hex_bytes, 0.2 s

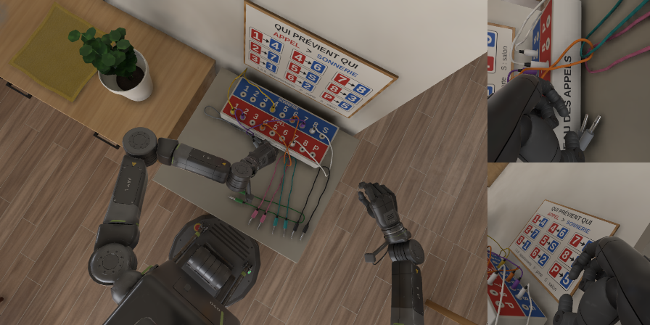R 362 852 55, -34 60 72, -27 -80 54, 10, tips 17 29 106, 18 65 108, 6 43 74, -10 41 66, -21 39 60. L 67 1000 202, -13 83 54, -97 0 -23, 11, tips 18 -29 106, 17 -65 108, 6 -44 75, -10 -40 66, -21 -39 59. Base. Camera 1050, 0 99 15, 100 0 0

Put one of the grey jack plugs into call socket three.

800800800800800800E3A80080080080080080080080080080080080080080080082B7EE87680F83E81EE24800800800800800800800800800800800800800800800800800800
